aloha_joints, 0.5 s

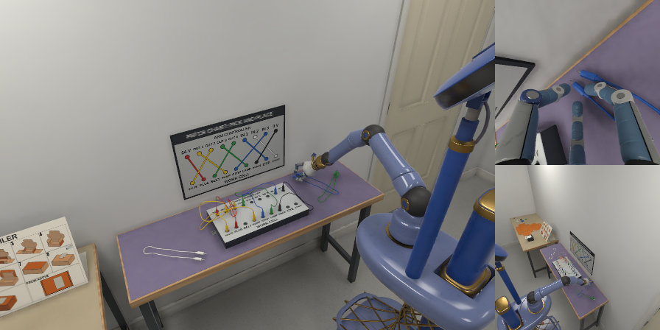R joints 23 65 18 81 111 8 37, 757 -61 33, 68 17 -71, -69 -17 -70, 27, tips 0 -21 147, 19 11 147, -19 11 147. Torso joints 594. Base. Camera -338 996 1157, 69 -45 -57, -58 -82 -6
[0.399, 1.137, 0.313, 1.408, 1.931, 0.144, 0.643, 0.19, 0.000, -0.021, 0.147, 0.019, 0.011, 0.147, -0.019, 0.011, 0.147, 0.594, 0.000, 0.000, 0.000]

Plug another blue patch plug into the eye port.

[0.355, 1.181, 0.284, 1.348, 1.966, 0.127, 0.643, 0.19, 0.000, -0.022, 0.147, 0.019, 0.011, 0.147, -0.019, 0.011, 0.147, 0.594, 0.000, 0.000, 0.000]
